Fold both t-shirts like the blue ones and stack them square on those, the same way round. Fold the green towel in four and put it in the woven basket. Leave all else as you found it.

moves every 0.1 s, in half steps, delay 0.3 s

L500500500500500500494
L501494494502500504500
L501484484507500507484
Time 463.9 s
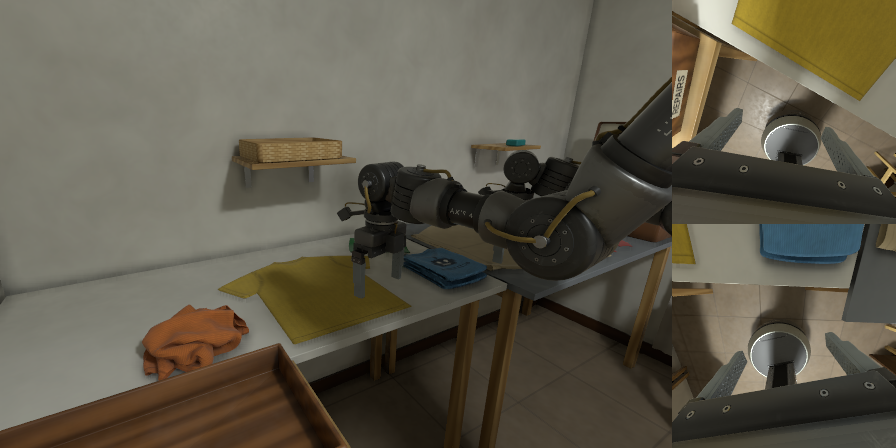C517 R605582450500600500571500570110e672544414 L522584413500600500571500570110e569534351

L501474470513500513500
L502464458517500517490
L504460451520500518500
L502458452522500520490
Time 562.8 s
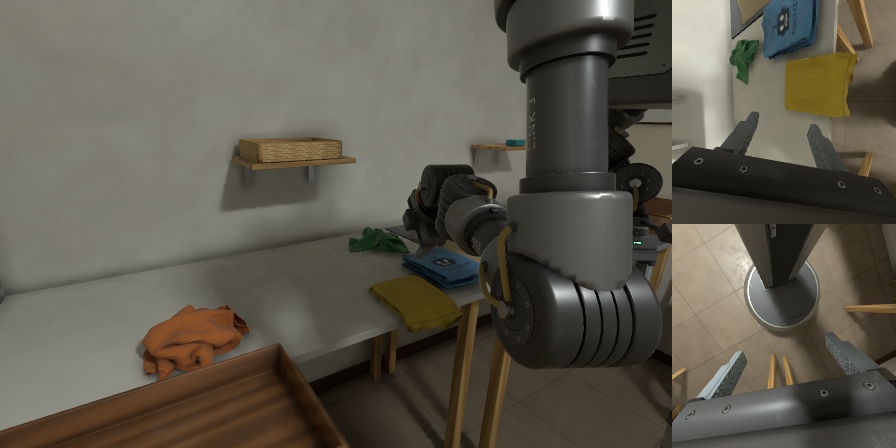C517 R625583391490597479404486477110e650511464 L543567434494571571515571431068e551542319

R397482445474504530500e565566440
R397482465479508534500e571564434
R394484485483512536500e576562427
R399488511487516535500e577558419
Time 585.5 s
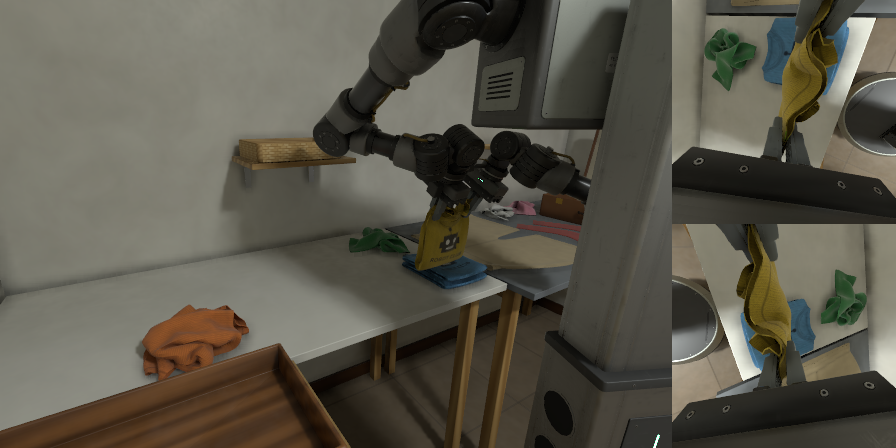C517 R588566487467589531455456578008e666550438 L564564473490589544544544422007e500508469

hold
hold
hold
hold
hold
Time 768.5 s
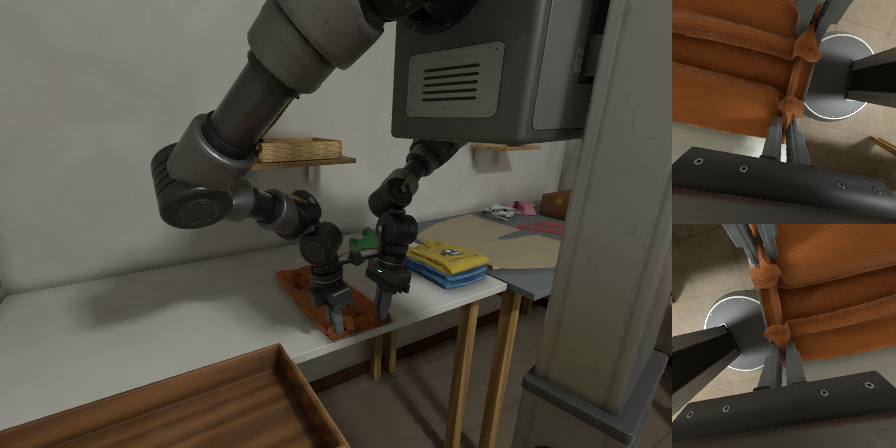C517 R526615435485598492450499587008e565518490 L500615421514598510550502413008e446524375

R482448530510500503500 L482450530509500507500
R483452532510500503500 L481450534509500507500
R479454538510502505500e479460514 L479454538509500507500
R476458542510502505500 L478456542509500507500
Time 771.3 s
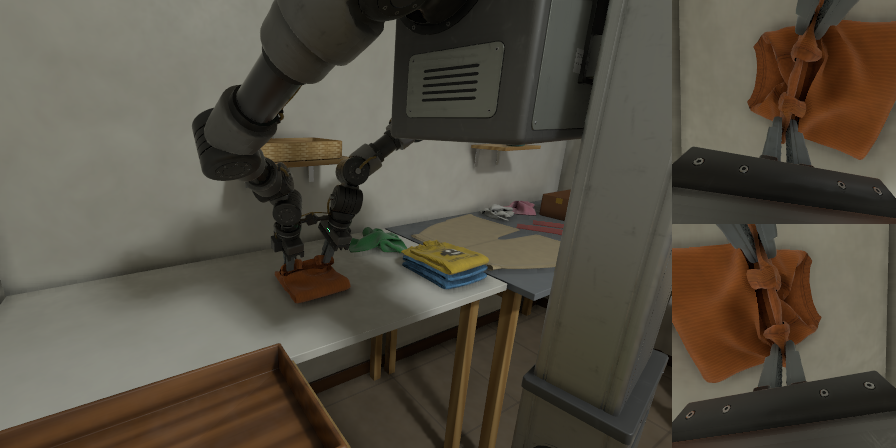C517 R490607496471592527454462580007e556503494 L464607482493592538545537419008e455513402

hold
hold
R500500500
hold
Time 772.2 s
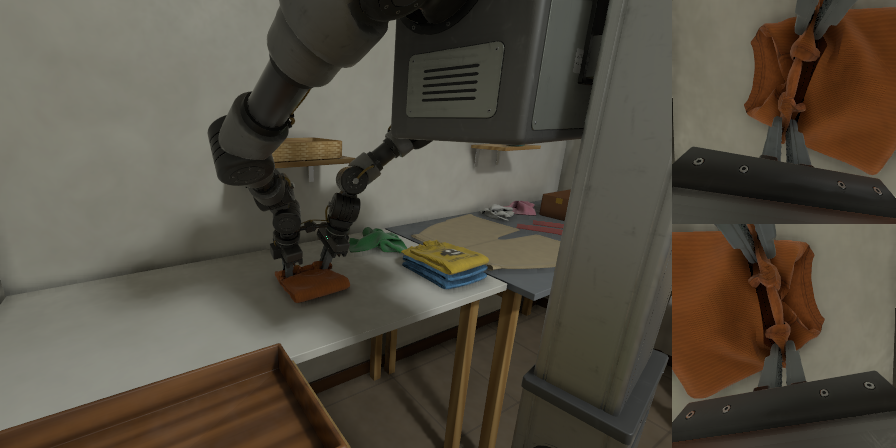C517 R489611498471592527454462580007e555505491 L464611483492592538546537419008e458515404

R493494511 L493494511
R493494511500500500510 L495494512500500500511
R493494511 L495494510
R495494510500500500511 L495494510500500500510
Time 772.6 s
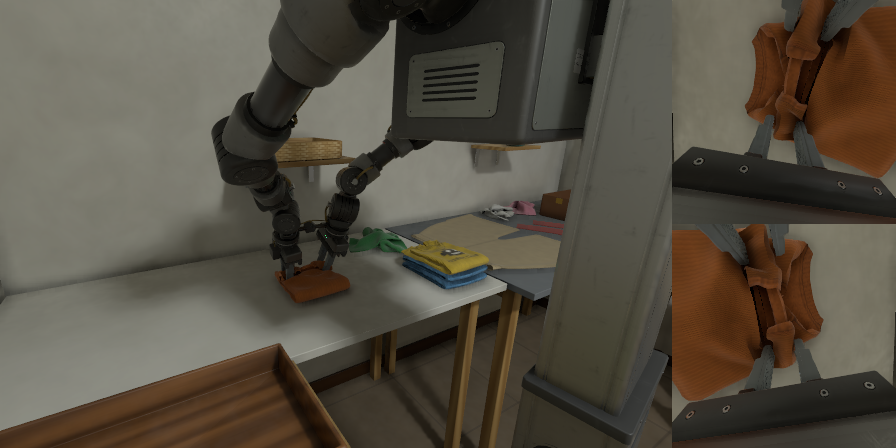C517 R488611499471592527454462581030e555505491 L463611485492592538546537419029e459514405

R495494508 L493492511
R495494510 L493494511
R491496515 L491494515
R490496519 L492496519
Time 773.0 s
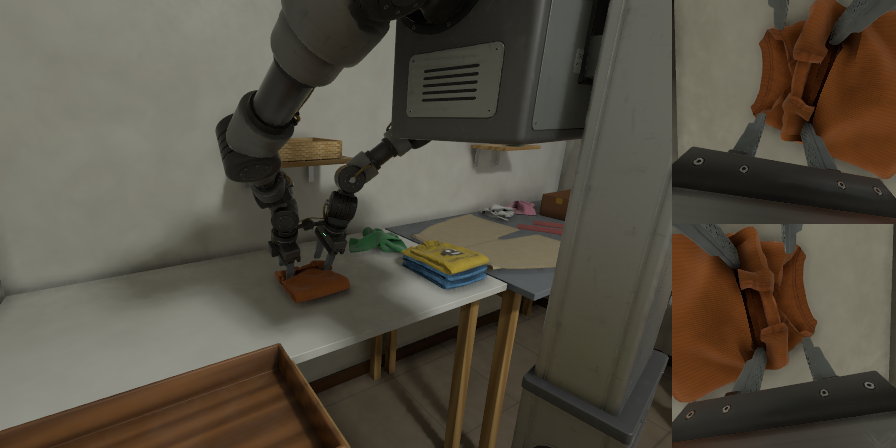C517 R487610501471592527454462581051e554505491 L462610487493592538546537419050e461513407

R488496519 L490496521
R490496521 L490498519
R490498521 L490498521
R490498519 L488498521
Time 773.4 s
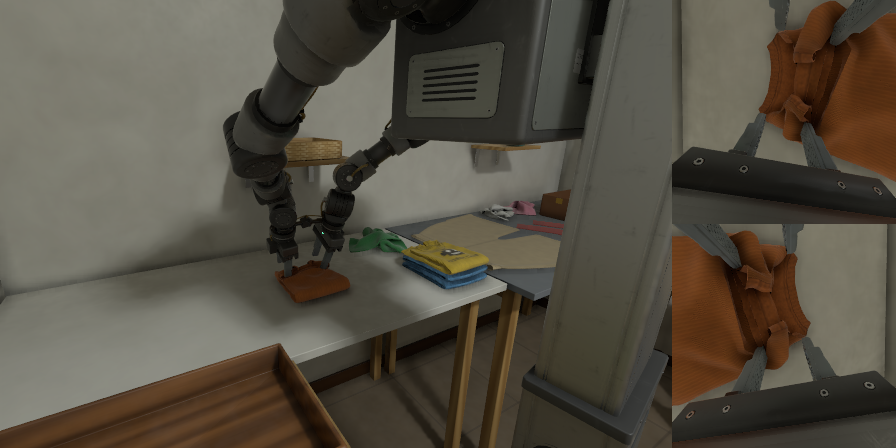C517 R485609505471592527454462581051e553504490 L460609490493592538546537419050e464512411

R487498517 L488498521
R490494519 L489496517502500502500
R497488512506500503500 L493488509506498505500
R503480506514502505500e508482519 L494480499511498511500
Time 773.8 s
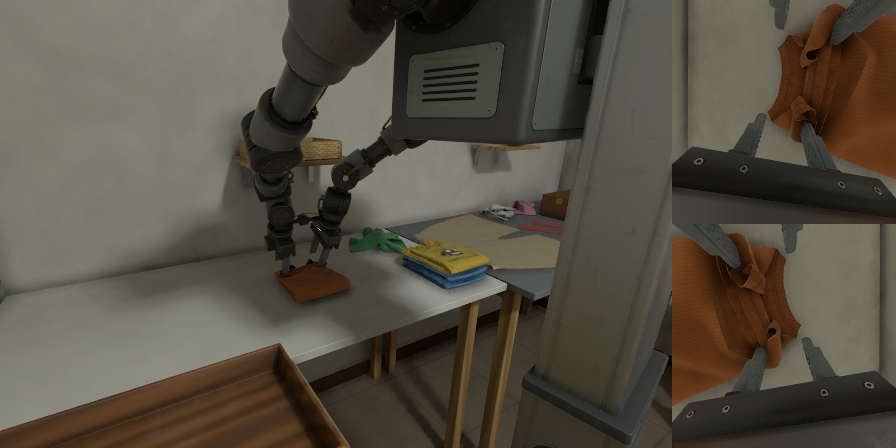C517 R483609509471592527454462580051e551505488 L457609495493592538546537419050e472511417

R508472495514502505504 L495470488511498511500
R513460483 L496460472
R524458472502504502510 L492454457504500502500
R529460461497514506500 L495460440
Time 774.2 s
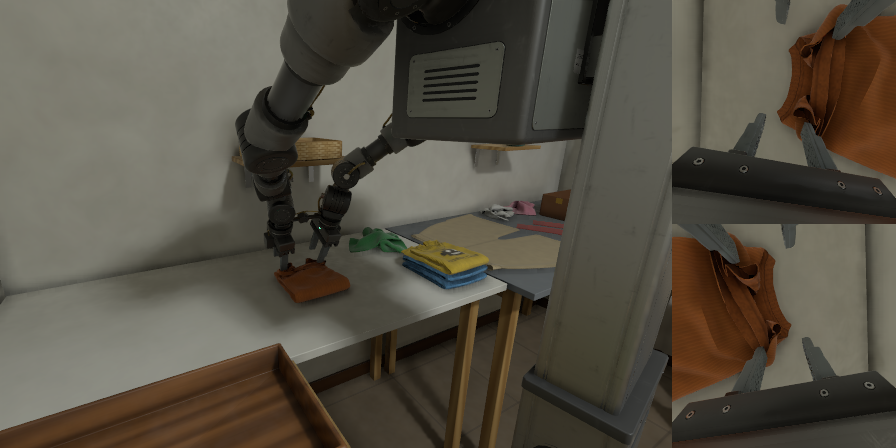C517 R483605510469589533456456578051e552502491 L456605495487589543544544422050e463511411

R526472458493518507500 L497474440
R514484475494512504500 L497488462
R503496490 L499498486
hold
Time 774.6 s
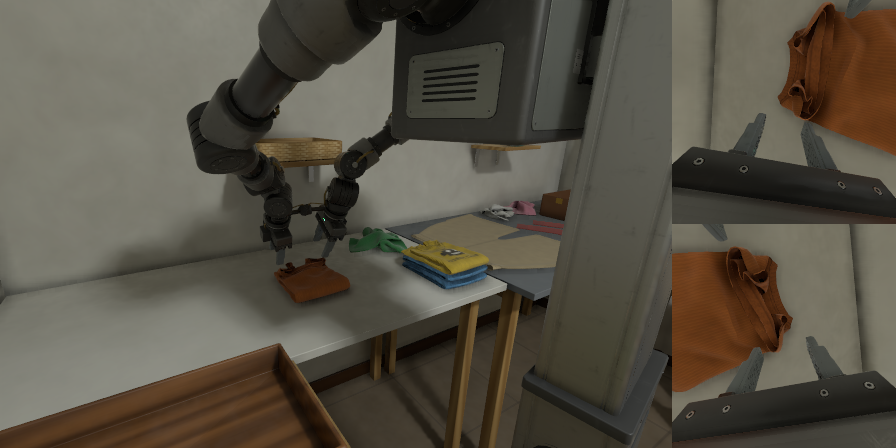C517 R488597503469588534464455582061e557498498 L455597485486588545544546423050e448509398

R500502502
hold
hold
hold
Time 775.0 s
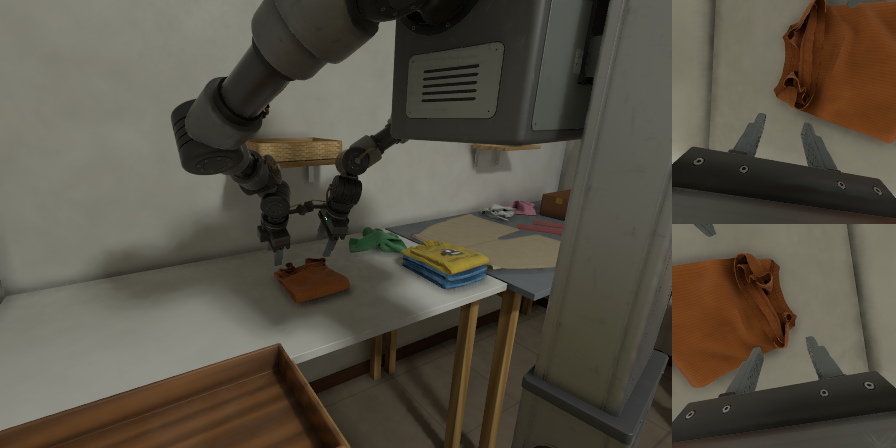C517 R488597502469589534465456583061e558498498 L455597483486588545544546423050e447509397

R500500498 L500500498
hold
hold
hold
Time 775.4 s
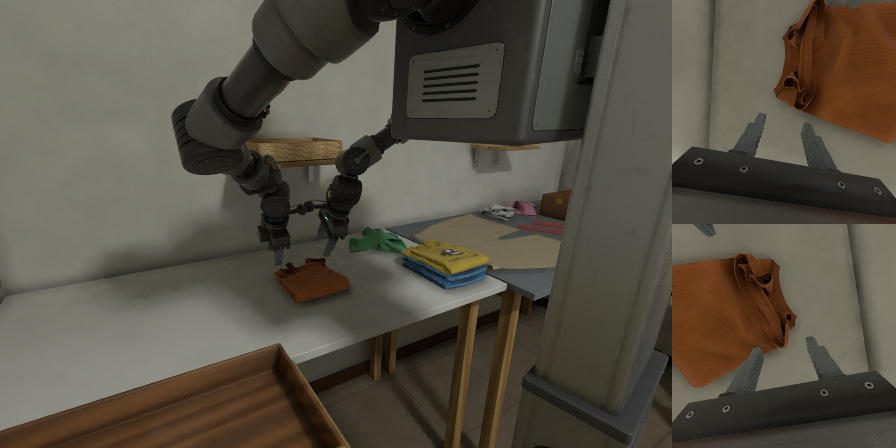C517 R488597502469589534465456583061e558498498 L455597483487588545544546423050e447509397

R507506487500498498489 L513504491498500498491
R514514475498496496469 L527512482496500496475e504502502
R517524464494494495500 L538522477492500495500
R517530462493492493460 L542528476490500495467
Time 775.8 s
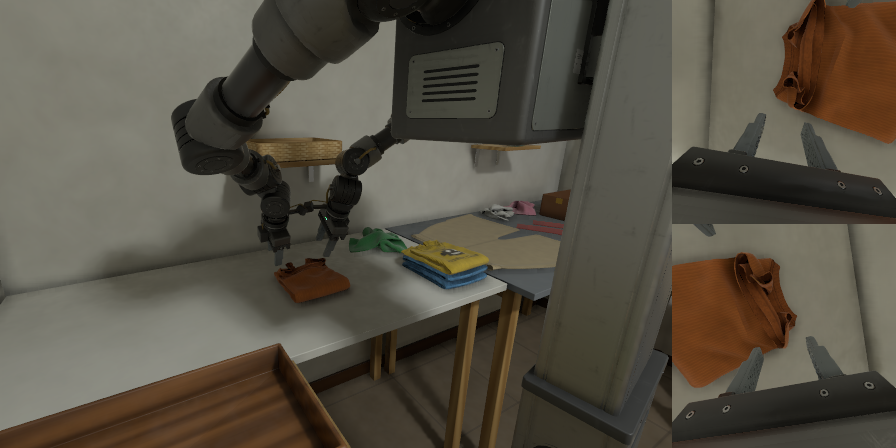C517 R489597501469589534465456583061e558498498 L456597482487589544544545422050e447509396

R513538465493490491468 L540536480490500495500
R506540473493490491479e484516479 L531540487490500495492
R498542482493492493500 L522544494492500495500
R493540491 L516542503
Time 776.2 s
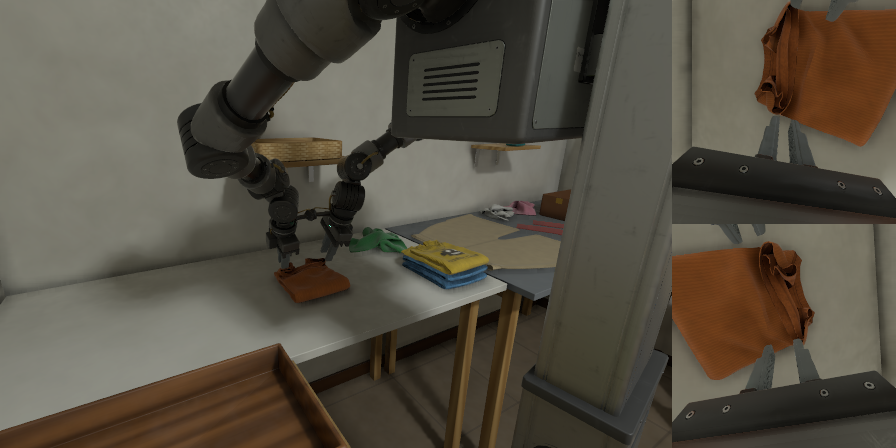C517 R492603494472592529458461582013e557501496 L463603478490592539545539420010e450512398

R496528496 L508528503e526528500
Le521536484
L500500500e518540474
R500498498 L500498500500500500500e520542472
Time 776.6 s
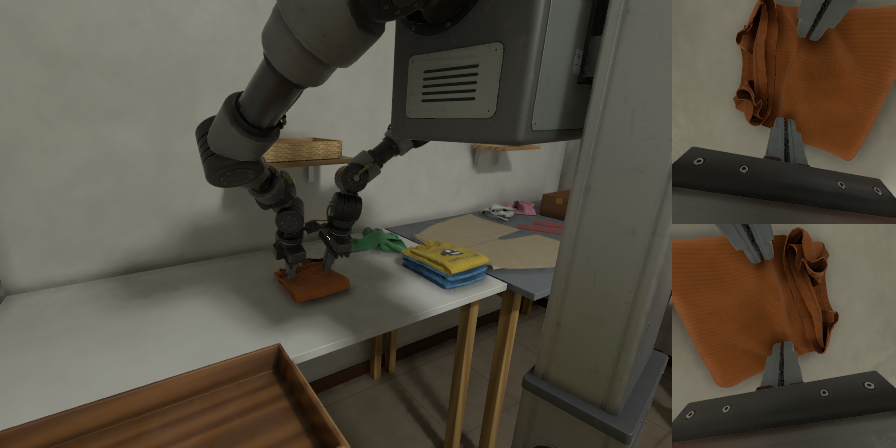C517 R491611492474593525454465582003e555505491 L467611478492593535546535418003e456516400

Le522542474
Le524540474
Le528540476
Le532540475
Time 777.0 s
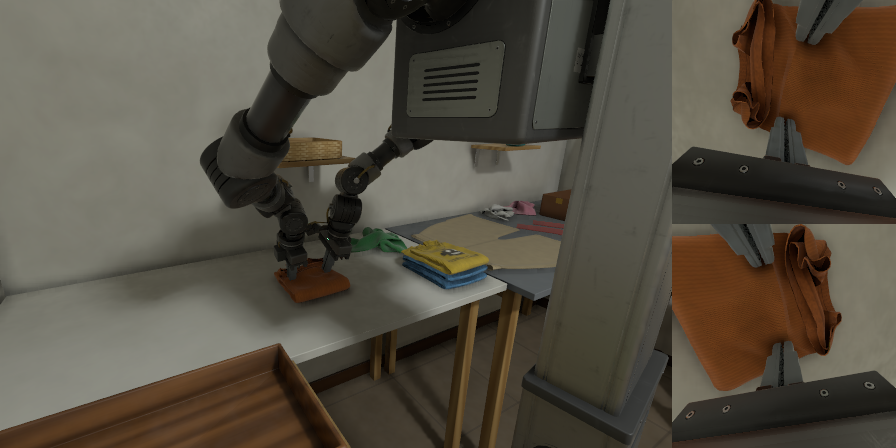C517 R491611491474593525454465582003e555506491 L467611478493593535546534418003e460524395

Le534538477
Le536536479
Le538534481
Le543532482
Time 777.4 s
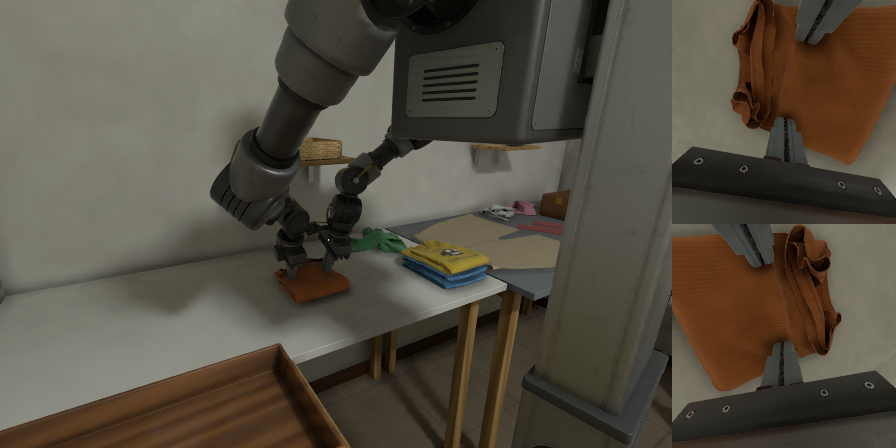C517 R491611492474593525454465582003e555505491 L467611478493593535546534418003e466532390

Le545530484
Le547528488
Le545526490
Le547524492
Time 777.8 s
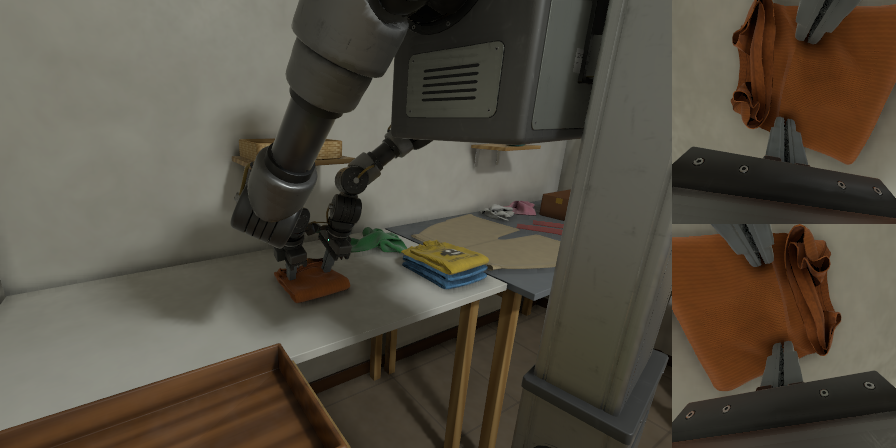C517 R491611492474593525454465582003e555505491 L467611478493593535546534418003e474539386

R498504500 L500506500e538516497
R496512500 L500516504e522506504
R492518505 L499518508
R487512513 L493512517
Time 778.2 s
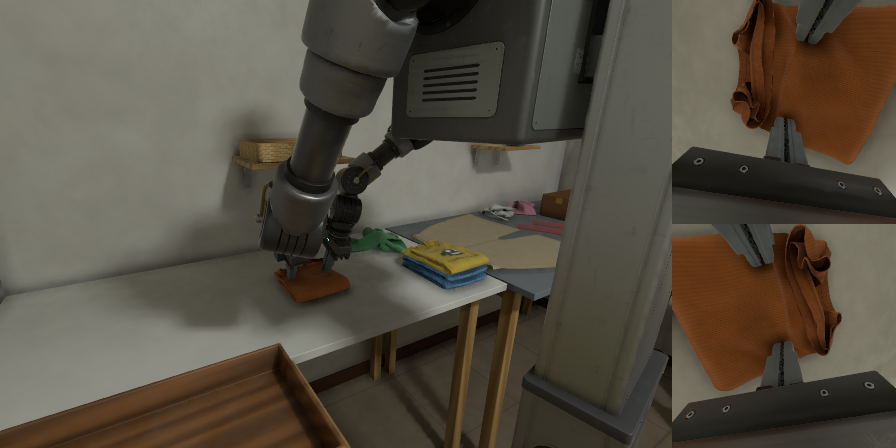C517 R491611492474593525454465582003e555506491 L467611478493593535546534418003e483543385

R486506523 L486504523500500502497
R486502527 L484502529
R484502529502500502500 L485500531502500502500
R482500530 L483500532504500502506
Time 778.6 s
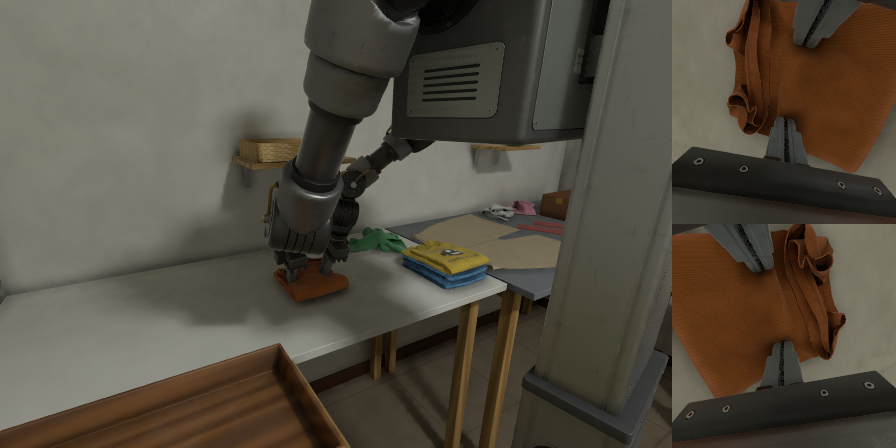C517 R489614494474593525454465582003e553507488 L466614481492593535546534418003e483541389

R484500529504500502500 L482500528504500502500
R483500532506500501500 L482498530504500502500
R482500530504500504500 L484500529504500504500
R482500530504500504500 L482500530504500504500
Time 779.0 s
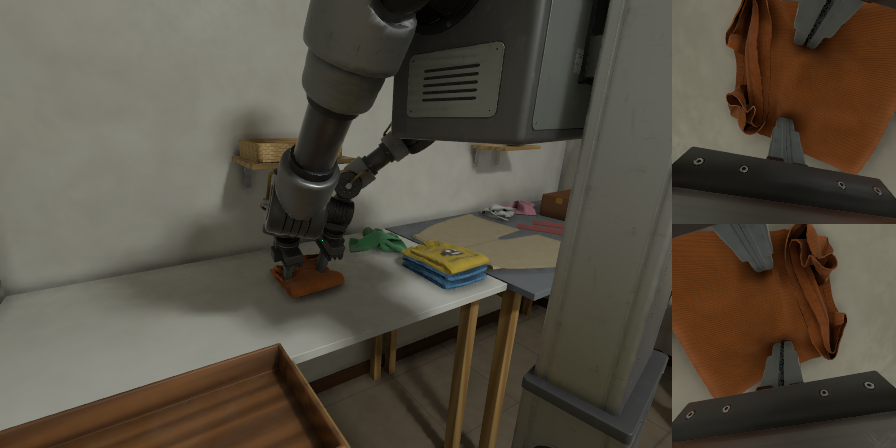C517 R486614500473593526454464581003e551508486 L462614487491593537546537419002e482536396

R485500531504500504500 L482500530504500504500
R484500529506500501500 L484498529504498502500
R482498530504500502500 L473494534506498501500e505448556
R484498525504500502500 L469490533506498503500e514432571
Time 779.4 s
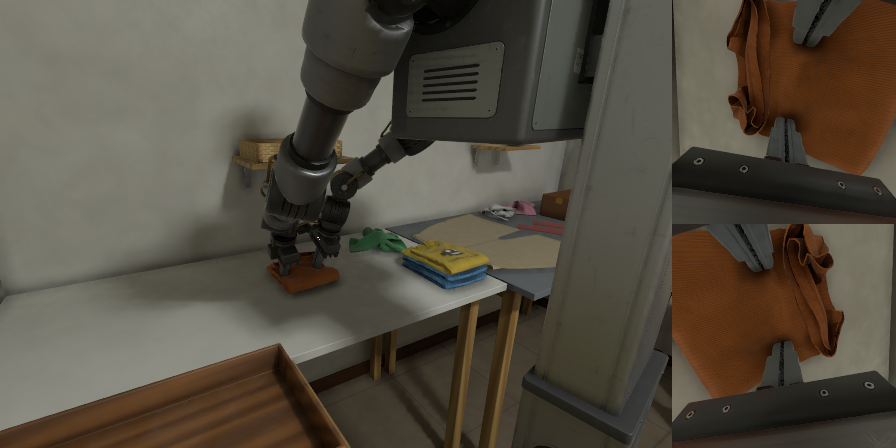C517 R482614506471591529455460580003e549509483 L459614493489591539545540420002e481530404

R488492523502500502506 L490492521502500502507e520456548
R495482516 L507488507498502500500e520510498
R503470510500500500520 L502476496498500500522e512556455
R514460497 L495460484e504570431
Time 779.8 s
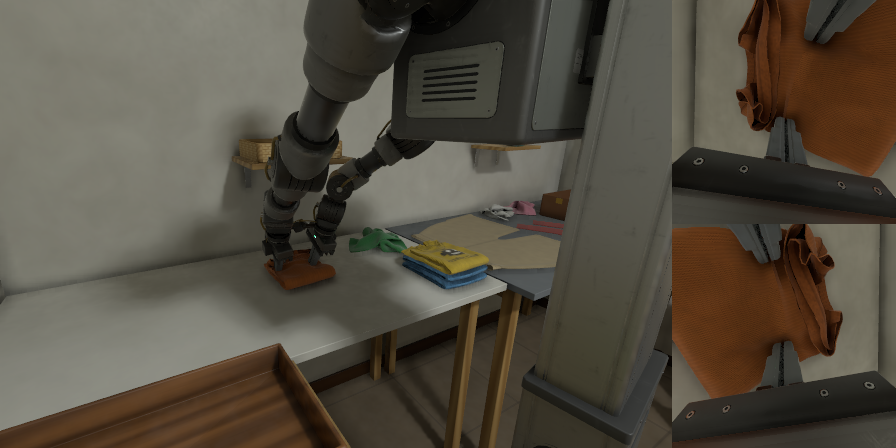C517 R479613511471590531455458579004e546510478 L454613499488590543545543422002e483519415

R525454486500500500522 L497454470500500500522e503570423
R546448472e545446580 L502450448e508574411
R555450465e546448572 L505452435e517568412
R542466474 L504468451
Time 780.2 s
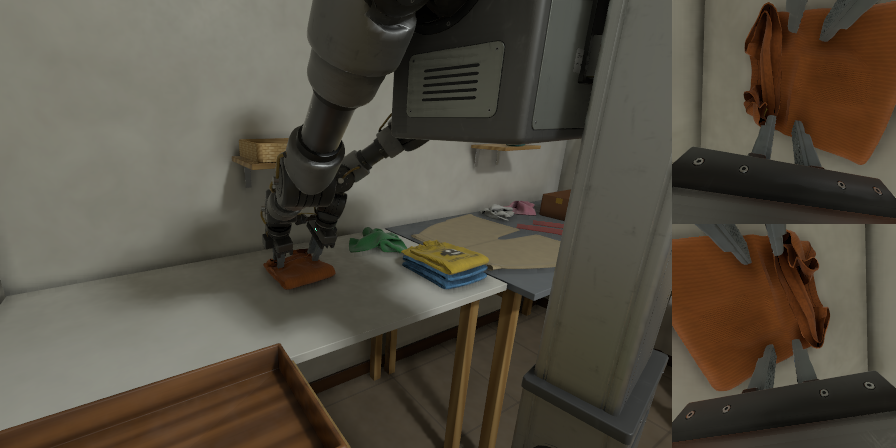C517 R482606512470590532455458579038e551504489 L454606496488590542545542421038e485532404

R517488489500500500500 L500488480
hold
hold
hold
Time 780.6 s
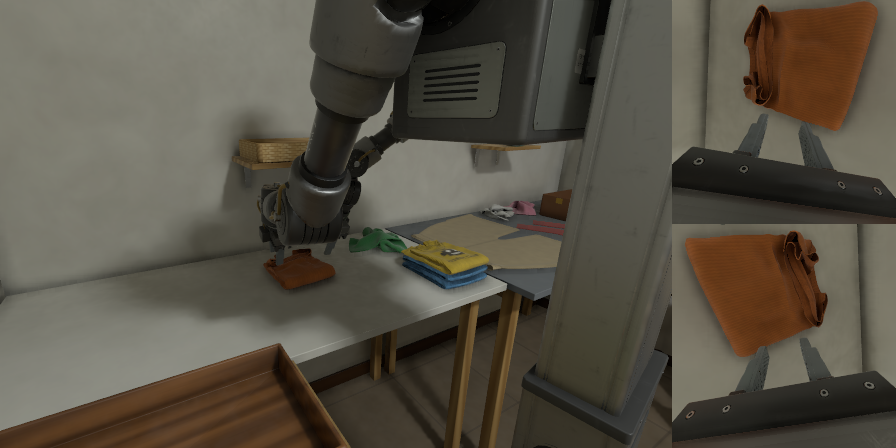C517 R489599507470590532456457579044e557497498 L455599487488590542545542421044e487541392

hold
L504496498
hold
R500500500 L502498500
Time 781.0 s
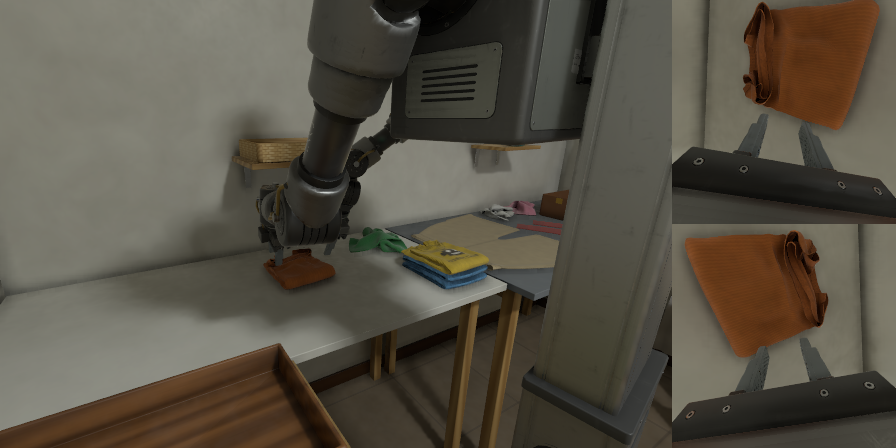C517 R489599507470590532456457579044e557497498 L455599487488590542545542421044e487541392

hold
hold
hold
hold
